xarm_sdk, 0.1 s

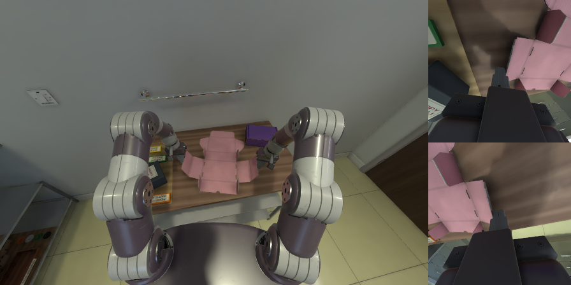R 453 -241 83, 3 21 -98, -8 -97 -21, 0. L 490 176 84, -2 -20 -98, -9 -98 20, 0. Base. Head 0 48. Camera 22 0 754, 67 0 -75, 0 -100 0
right.set_servo_cartesian([453.3, -241.3, 82.9, -167.9, -0.5, -4.9])
right.set_gripper_position(0)
left.set_servo_cartesian([490.4, 176.3, 84.1, 168.3, -0.2, -5.1])
left.set_gripper_position(0)
base.move(0.0, 0.0, 0.0)
head.move(0.1, 48.1)

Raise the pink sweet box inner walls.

right.set_servo_cartesian([455.1, -213.4, 99.8, -162.9, -0.5, -4.9])
right.set_gripper_position(45)
left.set_servo_cartesian([488.4, 149.2, 100.0, 163.3, 0.0, -5.1])
base.move(0.1, 0.1, 0.0)
